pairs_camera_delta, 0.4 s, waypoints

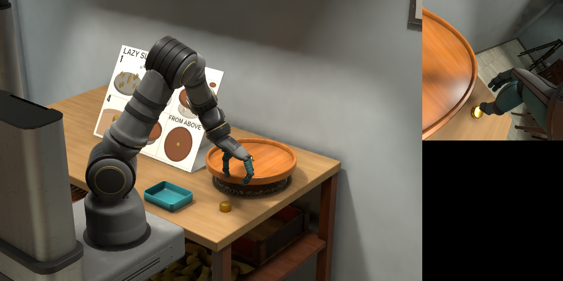R 63 93 1787, -5 88 47, 85 29 -44, 36, tips 13 15 104, 20 63 105, 5 64 105. Base. Camera 917, -1 -91 -42

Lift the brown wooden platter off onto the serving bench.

position x=+77 y=-41 z=+21 rotation rx=+8.7 ry=+5.6 rz=+14.4 grip=-12 thumb thumb_x=+0 thumb_y=+5 thumb_z=+0 index index_x=+0 index_y=-6 index_z=+0 middle middle_x=+0 middle_y=-7 middle_z=+0 | base forward=+0 left=+0 turn_left=+0.0
